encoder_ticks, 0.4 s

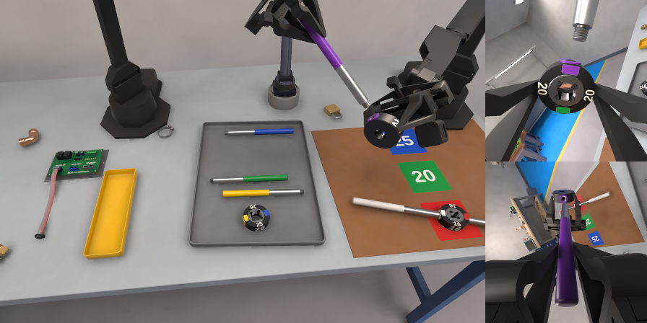R joints 53 7 64 21 58 -100, 330 -5 393, 21 78 -59, -39 -49 -78, 15. L joints 45 0 121 9 -30 127, 440 113 268, 76 -65 -2, -47 -52 -71, 59. Camera 839 -132 647, -67 -1 -75, 2 100 -2
2655,2130,2780,2281,2711,913,15,2560,2053,3422,2150,1705,3490,59

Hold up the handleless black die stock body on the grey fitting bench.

2656,2133,2779,2280,2707,913,5,2561,2052,3422,2154,1704,3488,49
